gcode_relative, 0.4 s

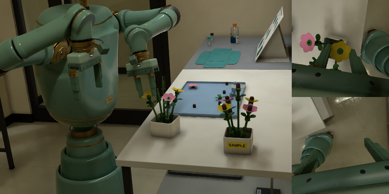R 361 -441 1083, 0 0 -100, 0 -100 0, 110. L 410 -143 973, 20 -14 -97, -98 4 -21, 44. Base. Camera 1047 -1427 1457, -42 84 -33, 90 42 -8

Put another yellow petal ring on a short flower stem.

T2 G91 G1 X0.5 Y-0.1 Z-1.2 A0.0 B0.0 C0.0 S58.7
